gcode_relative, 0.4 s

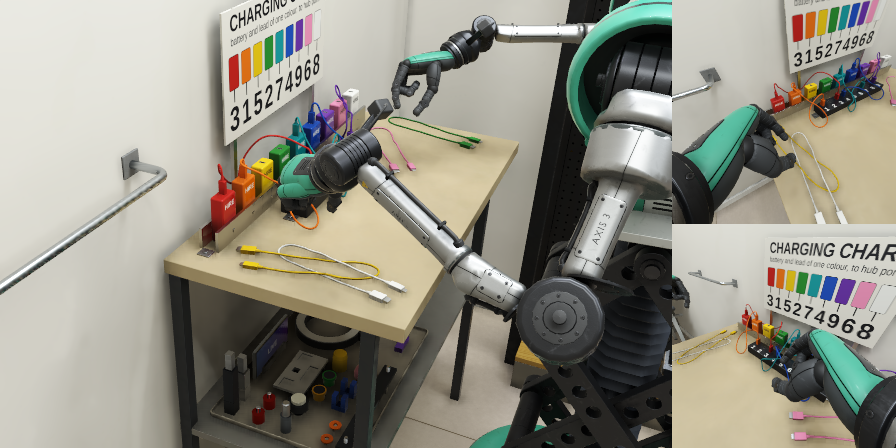R 468 -236 167, 3 61 -79, 90 33 28, 14, tips 15 27 124, 15 67 125, 6 44 74, -10 41 66, -21 39 60. L 460 193 160, -1 -51 -86, -98 16 -9, 12, tips 15 -27 124, 16 -66 126, 6 -44 74, -10 -40 66, -21 -39 59. Base. Camera 17 1188 744, 33 -80 -50, -91 -40 4

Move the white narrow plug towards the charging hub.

T1 G91 G1 X-10.0 Y-56.4 Z-2.7 A-0.3 B-7.4 C6.5 S14.0
T2 G91 G1 X-17.5 Y-7.6 Z-8.8 A11.2 B-1.4 C-12.6 S12.6
